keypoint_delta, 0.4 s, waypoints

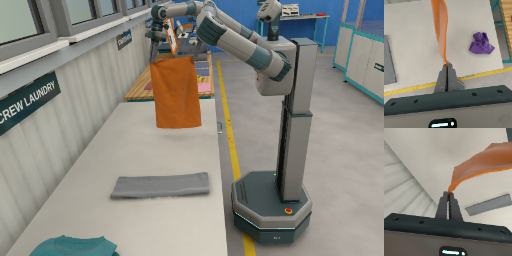R -253 351 1570, -27 96 -9, 73 14 -67, 6. L -7 351 1557, -34 93 14, 9 -12 99, 3. Base. Camera 1632, -3 46 89, 100 6 0

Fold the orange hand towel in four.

R506500532495500503502501497 L505500531499500496500499505 B504525501
